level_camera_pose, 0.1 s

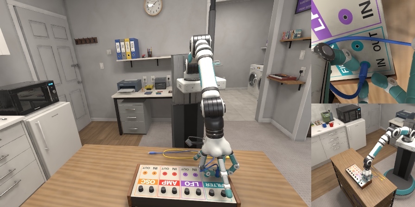R 204 442 431, 7 98 -19, 98 -3 20, 27, tips 0 -22 133, 112 -37 130, 12 17 132, -12 17 133, -112 -37 130. Base. Camera 505, -2 33 95, 100 7 0
R551610358507598481598497520027t500500500i500500500m500500500r500500500l500500500 B500500500

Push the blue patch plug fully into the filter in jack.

R551609358507598481598497520027i501500500m499500500
